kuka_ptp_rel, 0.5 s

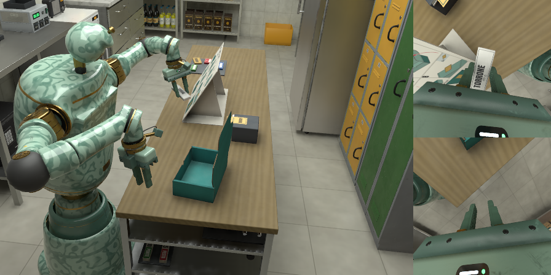R joints 126 64 -100 131 132 -107 32, 418 -255 144, 17 0 -99, 92 -35 16, 26. L joints 122 88 -85 139 139 -120 44, 368 348 168, 25 1 -97, -72 -66 -19, 35. Torso joints 249. Base. Camera 770 -1098 858, -17 84 -52, 98 22 4

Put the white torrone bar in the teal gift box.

L: PTP_REL {A1 0.08, A2 -29.04, A3 -5.98, A4 -4.42, A5 -8.15, A6 8.96, A7 39.17}
L: GRIP(31.8)
